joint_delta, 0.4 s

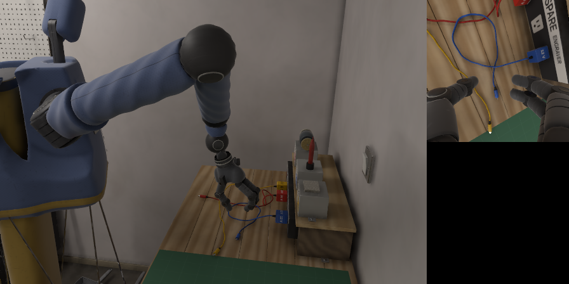R joints 126 41 -138 134 -56 -15 -143, 637 -260 93, 33 -4 -94, 67 -69 26, 65, tips 0 -52 177, 15 35 163, -15 35 163. Torso joints 692. Base. Camera 275 -1397 764, 21 92 -34, 98 -22 1

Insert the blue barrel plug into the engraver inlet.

R429573579408417693267472t500520482i500489497m500489497 B500500500
